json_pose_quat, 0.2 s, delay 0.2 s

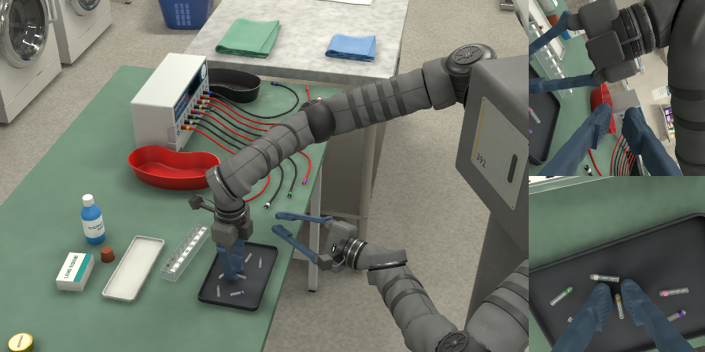R 622 -127 19, 0 0 -100, -62 -78 0, 11. L 513 -120 139, 67 -74 0, -37 -33 87, 13. Camera 819 1003 1130, -19 -78 -60, -97 24 -2
{"right": {"position": [0.622, -0.127, 0.019], "rotation": [0.000, -0.944, 0.329, 0.000], "gripper": 0.011}, "left": {"position": [0.513, -0.120, 0.139], "rotation": [0.572, 0.703, 0.074, 0.416], "gripper": 0.013}}

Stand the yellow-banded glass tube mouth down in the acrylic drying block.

{"right": {"position": [0.622, -0.127, 0.015], "rotation": [0.000, -0.946, 0.325, 0.000], "gripper": 0.007}, "left": {"position": [0.514, -0.120, 0.139], "gripper": 0.014}}
